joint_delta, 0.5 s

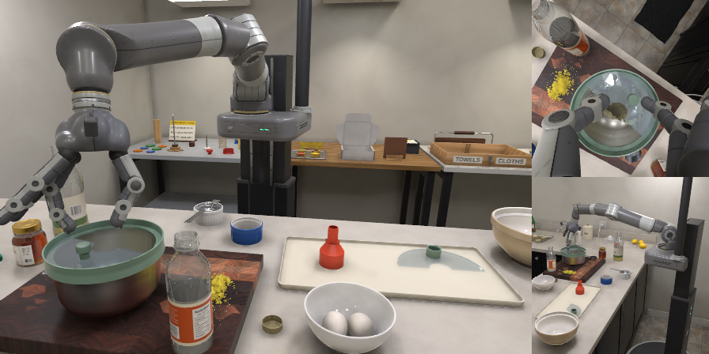R joints -25 71 -63 55 48 85 -2, 854 51 212, 25 16 -96, 66 -75 4, 50, tips 0 -29 176, 30 127 155, 0 44 178, -30 127 155. Torso joints 930. Base. Camera 1283 506 445, -90 -33 -28, -35 94 0

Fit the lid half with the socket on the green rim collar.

R347422518641427457231501t500500500i500501499m500500500r500500500 B500500500
